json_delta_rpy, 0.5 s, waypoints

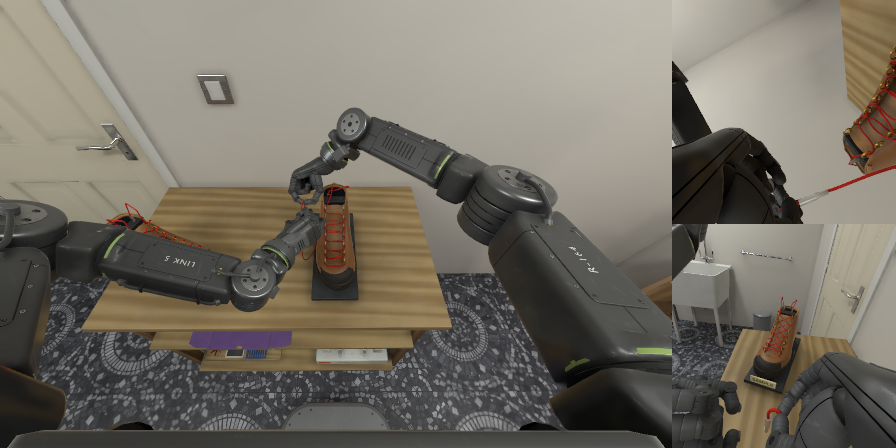R 531 76 307, -51 14 -85, 33 94 -4, 0, tips 15 32 91, 16 43 92, 5 38 54, -8 35 48, -18 34 44. L 499 76 301, 95 20 -24, -23 97 -11, 7, tips 14 -25 91, 15 -53 92, 5 -36 62, -8 -33 56, -18 -33 50. Base. Head 0 50. Camera 132 1 719, 64 0 -77, 0 -100 0

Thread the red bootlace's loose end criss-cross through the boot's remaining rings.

{"right": {"position": {"x": 0.9, "y": -5.7, "z": 5.4}, "rotation": {"roll": -10.8, "pitch": -11.8, "yaw": 13.6}, "thumb": {"thumb_x": 0.2, "thumb_y": 5.1, "thumb_z": -2.2}, "index": {"index_x": 0.7, "index_y": -5.7, "index_z": -3.3}, "middle": {"middle_x": 0.0, "middle_y": 0.0, "middle_z": -0.1}, "ring": {"ring_x": -0.1, "ring_y": 0.2, "ring_z": -0.2}, "little": {"little_x": 0.5, "little_y": -0.3, "little_z": 0.7}}, "left": {"position": {"x": 6.3, "y": -5.9, "z": -8.1}, "rotation": {"roll": 6.7, "pitch": -2.4, "yaw": -2.7}, "thumb": {"thumb_x": 0.1, "thumb_y": -0.1, "thumb_z": 0.0}, "index": {"index_x": 0.0, "index_y": 0.7, "index_z": 0.8}, "middle": {"middle_x": -0.1, "middle_y": -0.1, "middle_z": 0.2}, "ring": {"ring_x": 0.0, "ring_y": 0.1, "ring_z": 0.0}, "little": {"little_x": 0.1, "little_y": -0.2, "little_z": 0.5}}, "base": {"forward": 0.0, "left": -0.1, "turn_left": 0.0}, "head": {"pan": -0.1, "tilt": 0.0}}
